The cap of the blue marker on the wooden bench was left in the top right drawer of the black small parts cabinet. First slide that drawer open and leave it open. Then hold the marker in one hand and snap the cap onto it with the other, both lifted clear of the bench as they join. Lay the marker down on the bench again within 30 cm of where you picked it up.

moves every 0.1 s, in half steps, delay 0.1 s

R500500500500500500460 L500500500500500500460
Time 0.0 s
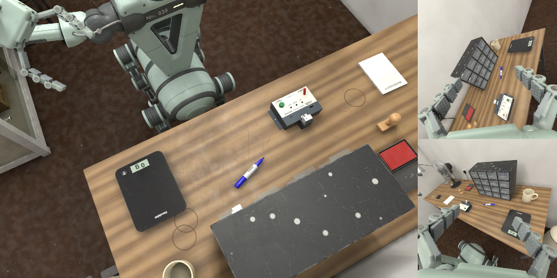C569 R427625343579549464441544432116e326658389 L535625386476544414420542544116e589670463

R499512493497500501500 L499510491502500501460
R497532481490498503500 L497526480506502500460
R496558468484496507500 L496546462511502500460
R494580457477496508500 L496564447515504500460
R494592450475496509500 L497576438517504500460
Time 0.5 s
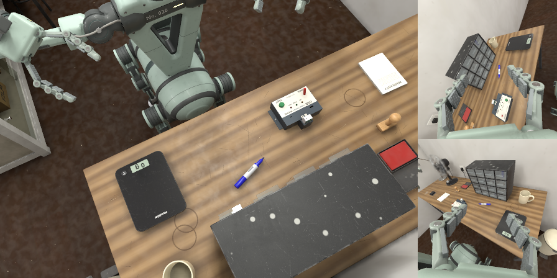C569 R426635338578548460441535427086e326667384 L535633380475549417421539547084e589672461

R495596448474496511500e549644425 L496578436517504500466
R497594449473496513500e552634450 L495578438517504500500
R497594447474496511500e550628477 L495576438517504500500
R515584441480500513500e530580495 L495578438517504500500
R539564436487506516500e502508501 L495578438517502500500
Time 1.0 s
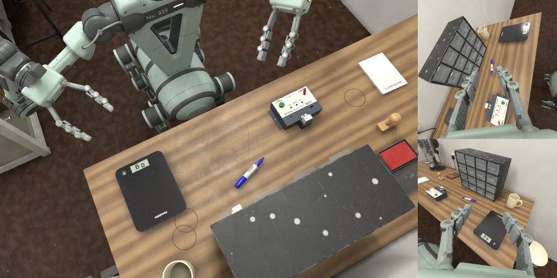C569 R425661323576544452442510419076e339706367 L533655362471562428423530557044e589678452

R548534450494508515500 L498564452515502500500
R540510471499508508500 L500540468509502499500
R531494482502506505500 L497526480504500500500
R527492485505506504500e487428495 L499524480504500500500
R526492484506508502500e509458478 L499524480506502500500
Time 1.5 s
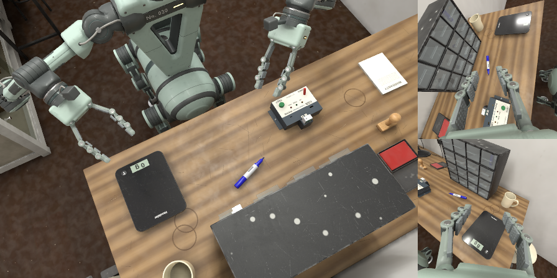C569 R436667313568550446437501422076e336696367 L533668351470570435424524561044e587682444

R526492483504508501500e528486462 L497524480506502500500
R536490480506508502500 L498532473506500500500
R554488472509510506500 L498546462511502500500
R571486464510514508500 L499558454513504501500
R581480459512516509500 L496566447514504501500
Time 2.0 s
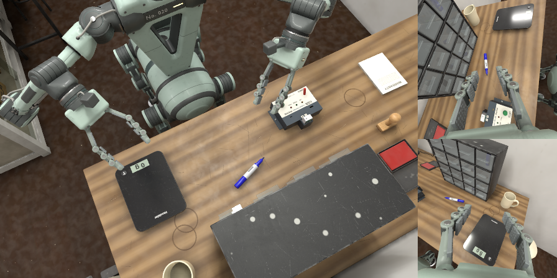C569 R448664307561556444431503428076e349692352 L532678343468575442426518564044e585684438

R588476458511518511500 L496572440515502500500
R591478455513518512500 L495576438517502500500
R593478456513518512500 L495578438517504500500
R593478456512520509500e614436474 L494576439515504500500e481510471
R593478456512520509500e604426488 L496574440515502500500e467512448
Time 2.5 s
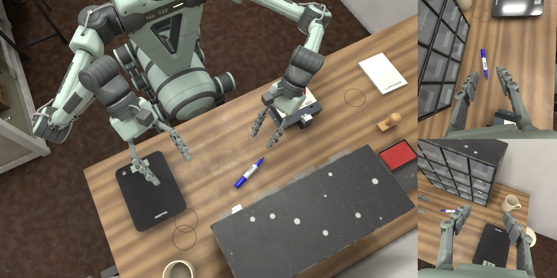C569 R473658295544570443419502441076e385680333 L531699326465583456428506569044e579689424

R590478454513518510500e597420500 L498556452513502499500
R588478453512518509500e601426510 L496540466509502499500
R573482463508516507500 L500520483
R552488473505510504500 L500506494500500500500
R526494483503506499500
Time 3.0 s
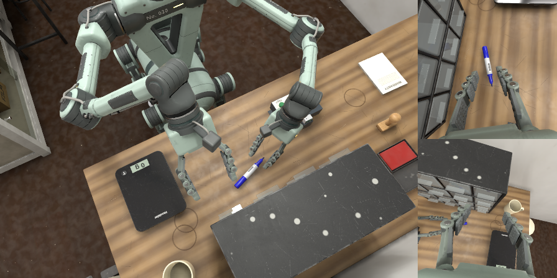C569 R496652284526579445411499455076e415659334 L530711316465587465429500571044e572692413

R507500492501502498500
L500500500
R499502497
hold
hold
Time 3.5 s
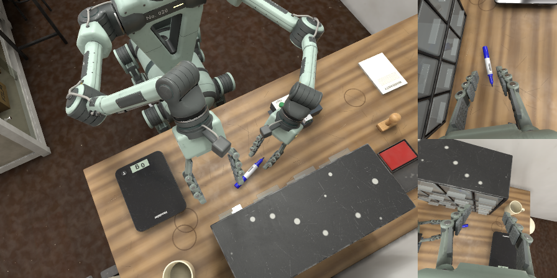C569 R498652283526580445410499457076e420657335 L530711316465587465429500571044e572692413

hold
R504512491
R509528482
R514540476 L500500500
R515542474
R512536477
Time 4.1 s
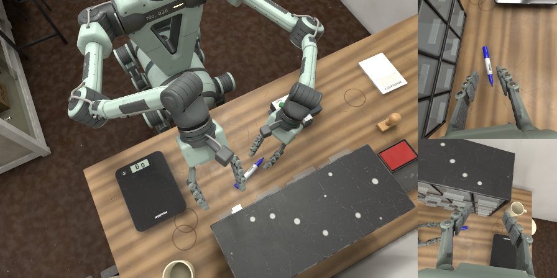C569 R500657279526580446410500457076e420660335 L530711316465587465429500571044e572692413

R509528482
R507522488
R506518490
hold
R501502498
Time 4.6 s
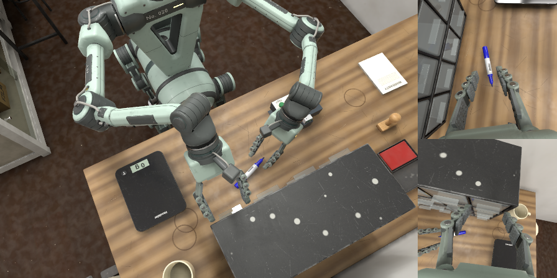C569 R503665274526580446410500457076e421663334 L530711316465587465429500571044e572692413

R500500500500500500468
hold
R500500500
hold
hold
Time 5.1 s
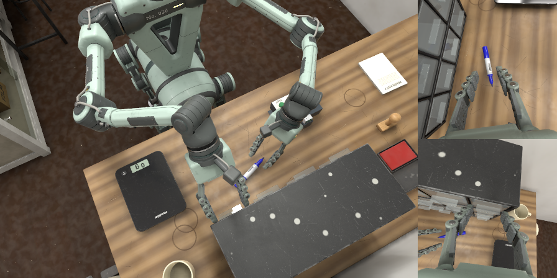C569 R503665274526580446410500457061e421664334 L530711316465587465429500571044e572692413

hold
hold
hold
R496500509
R489500522
R484500535
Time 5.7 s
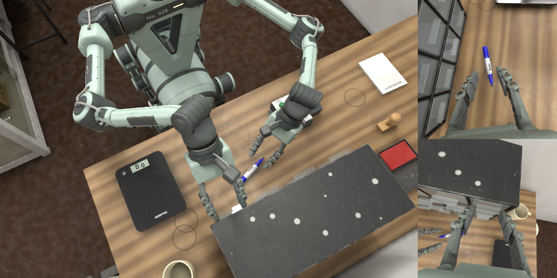C569 R503665275526580446410500457055e421664334 L530711316465587465429500571044e572692413

R478500543
R476500549
R474500554
R473498556
R474498554e461492500
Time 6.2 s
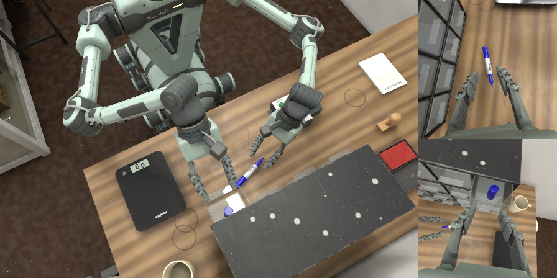C569 R497665287526579445410500457055e413667332 L530711316465587465429500571044e572692413

R476498549e458478503
R478498543e462476504
R485498533e473480504
R489498522e481486503
R496498511e488494502
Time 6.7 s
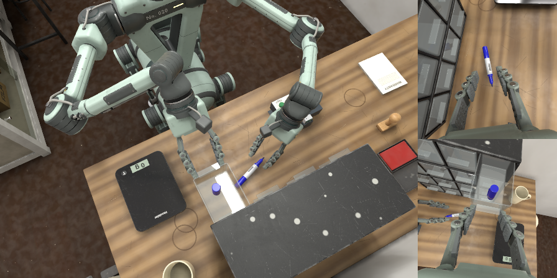C569 R491665299526580445410500457055e403663333 L530711316465587465429500571044e572692413

hold
hold
hold
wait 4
R502496501500498500521
hold
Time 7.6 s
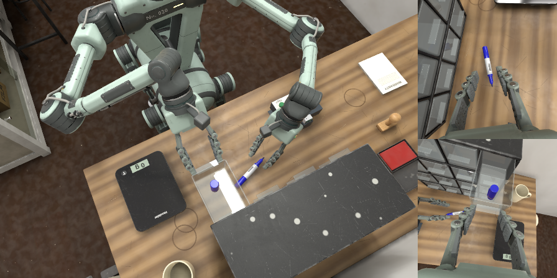C569 R490665301526580446410500457055e402662333 L530711316465587465429500571044e572692413

hold
R499500502
R498502499500500500500
hold
R500492500502500501500e497488503
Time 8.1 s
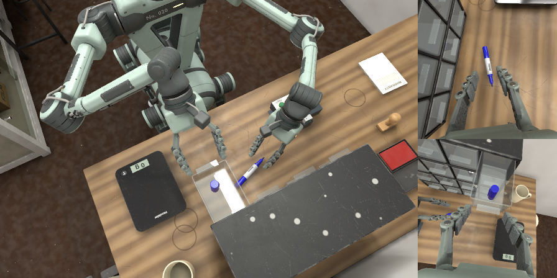C569 R490665301526580446410500456076e402661333 L530711316465587465429500571044e572692413

R499478502504500501500e499468508
R499456502509500504460e507444516
R501436498514500508460e523424524
R508440480514500508460e530424527
R519466452509500504500e537454519
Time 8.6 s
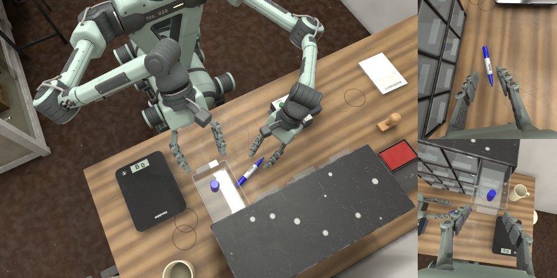C569 R490656301523584452410500456076e404650336 L530711316465587465429500571044e572692413

R525488439502500501460
R519500452
R511500472
R503502488
hold
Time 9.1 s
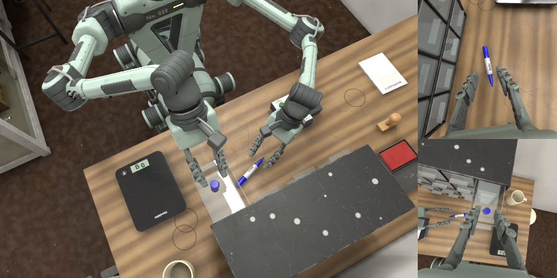C569 R495651289521587455410500456033e413643339 L530711316465587465429500571044e572692413

hold
hold
hold
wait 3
R500502500
hold
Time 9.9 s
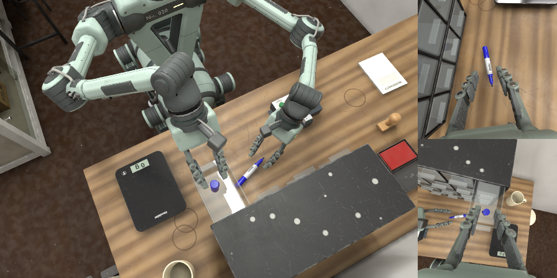C569 R495651289522587455410500456033e413643339 L530711316465587465429500571044e572692413

hold
hold
R507508488 L494516493500500500492
R512520477 L486534488
R510538480 L481550482
R504548491 L480550481
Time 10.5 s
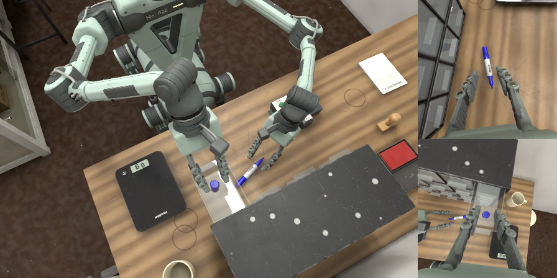C569 R496654286522587455410500456033e414645339 L528715315465587465429500571044e571693413

R501548496 L481544484
R501542498 L488534487
R500534500 L490526492
R500526500 L490520492
R499514502 L495510496
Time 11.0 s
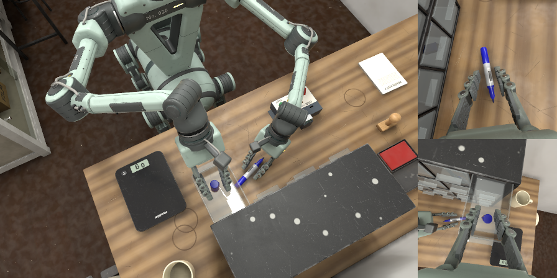C569 R497666285522586455410499456033e411651336 L524726311465587465429500571036e568698411

hold
hold
R500500500501500498466 L500500500500500500464
hold
hold
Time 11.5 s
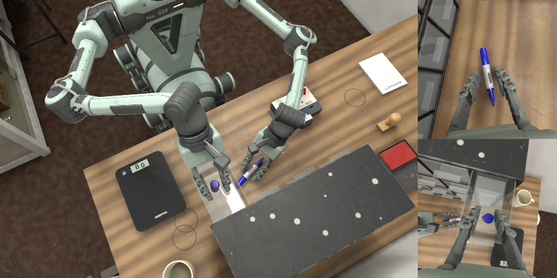C569 R497667285522586455410500456033e410652336 L524727310465587465429500571036e568699410

hold
hold
hold
hold
hold
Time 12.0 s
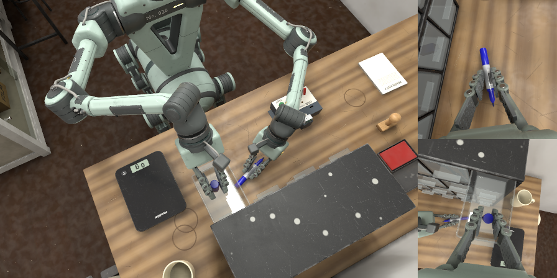C569 R497668285522586455410500456020e410652336 L524727310465587465429500571017e568699410

hold
hold
R500490500 L500476500
R500480500 L500454500502498501500
R500466500 L499444502504486506500
R500458500 L499448504507476514500
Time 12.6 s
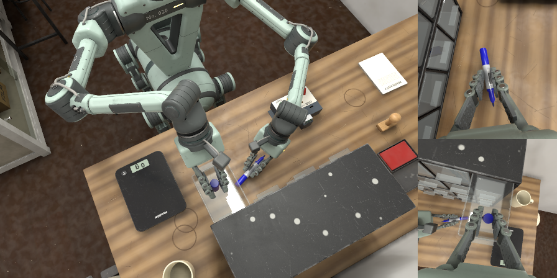C569 R497664285522586455410500456020e411651336 L523721310465587465428499569017e568696409

R502452501 L500456506509470516500
R500448500 L500466506510468517500
R499448502 L498470506510468517500
R500452506499502497500 L498474506510470517500
R500466517499508491500 L500476506509470514500
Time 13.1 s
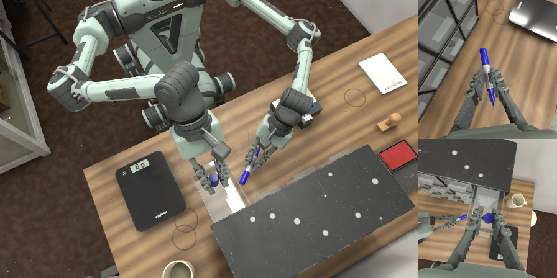C569 R497651285522587455410501456020e416644339 L523710312462584462412481544017e569692410

R498482525497512486500 L500476506509468514500
R499494530498512484500 L499476504510468517500
R498500532500512483500 L500476504510470517500
R500504532500512483500 L500476506510470517500
R497504533499512482500 L498474506510468517500
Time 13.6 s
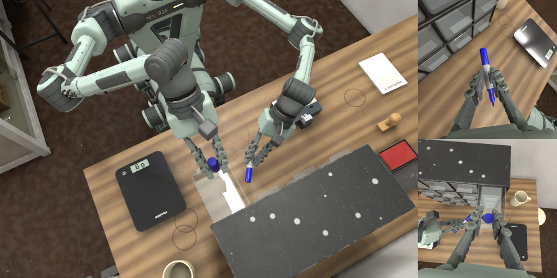C569 R496647293529582451407513466020e410643339 L523703313461582458408464514017e570691411

R497504533500514483500 L498474506509468514500
R498504532500514483500 L500476506509468514500
R501502530500512483500 L500476506510468517500
R498502532499512482500 L500476506510470517500
R498504532499512482500 L500476506509470514500
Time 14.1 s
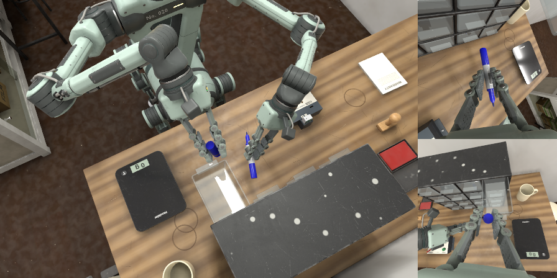C569 R496648302536576446407529478020e402647337 L523696315462580454415450482017e572689413

R498504532500512483500 L500476506509468514500
R498504532500512483500 L499474504510468517500
R498504532500512485500 L499474504510470517500
R498502532500512485500 L498476506510470517500
R500502532499512482500 L500476506509468516500
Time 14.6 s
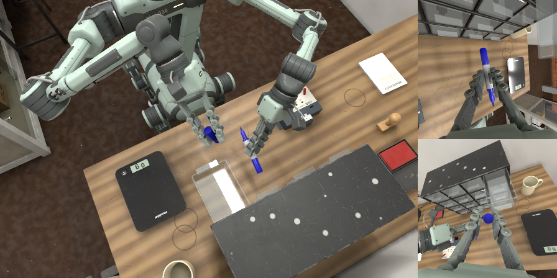C569 R495649311541568440411544489020e397649337 L522689316464579451433441454017e572686413

R500504532499514482500 L500476506509468514500
R498504532500514483500 L500474506511468515500
R498504532500512483500 L498474506510468517500
R498502532498512484500 L498476506510468517500
R498502532498512484500 L500476506509470516500
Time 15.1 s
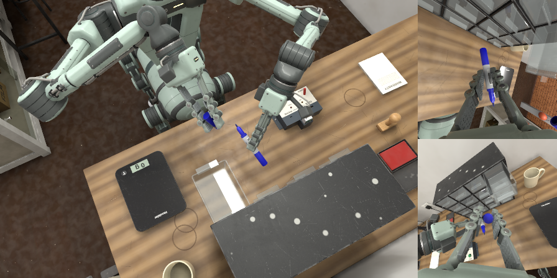C569 R495650320545560434419559499020e395651337 L522682318468579448461439431017e573683413

R500504532500512483500 L500476506509470516500
R501506529500512483500 L500476506511468515500
R504508523500512485500e506496500 L499476504511468515500
R510514513499512487500e511496500 L500476504509470516500
R516516502499510487500 L500478506509472516500
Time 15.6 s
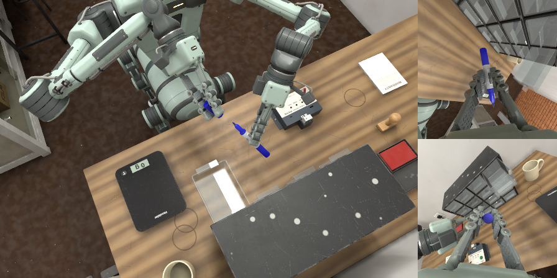C569 R495652327546552428430571507020e396650337 L522675320472579446493442419017e572678413

R519516497499506491500 L500482504508476512500
R512512496500504494500 L499488502506484507500
R506506496 L499494502503492503500
R503502499
L500500500
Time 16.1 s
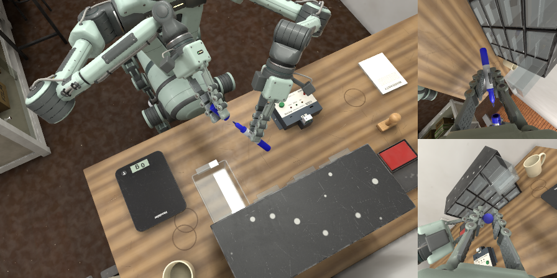C569 R499655327545549425435575510020e399652336 L522672321474580446512447416017e572676412

hold
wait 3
R511510494
R522520489
R524524488
R520518493
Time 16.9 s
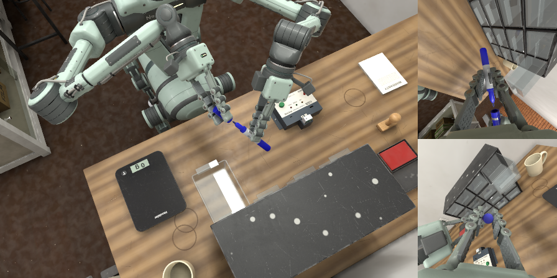C569 R501657326545549425435575510020e401653335 L522672321474580446511447416017e572676412

R513510494
R509506495
hold
R504502501
R501502503
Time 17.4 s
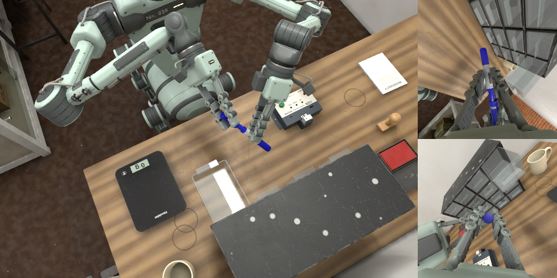C569 R504660324545549425435575510020e403654335 L522672321474580446511447416017e572676412

R502504501
R499504497
hold
R503504497
R508504497
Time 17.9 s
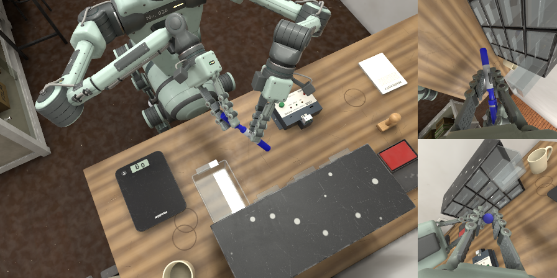C569 R505661324545549426435575510020e403655335 L522672321474580446511447416017e572676412

R508504497
hold
hold
hold
R508506497
R516514493
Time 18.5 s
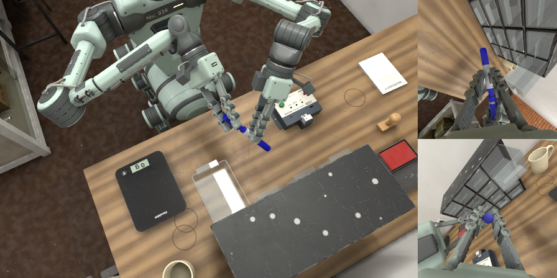C569 R506661324545549425435575510020e404655334 L522672321474580446511447416017e572676412

R521520491
R519520490
R519520490
R522522489500500500500
R519520490
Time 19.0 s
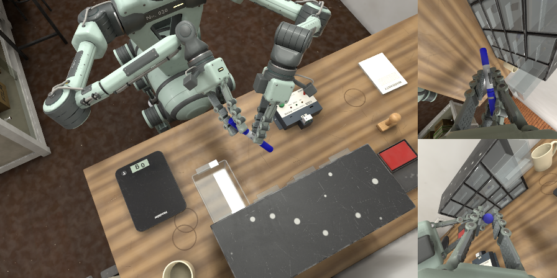C569 R510665322545549425435575510020e407657334 L524673320476580446512447416017e572676412

hold
hold
hold
R501504498
R493498501
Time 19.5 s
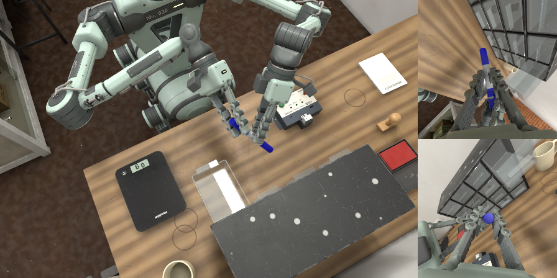C569 R511666321545548425435575510020e408657334 L524673320476581446512447416017e572676412

R490494503
R490492504
hold
hold
hold
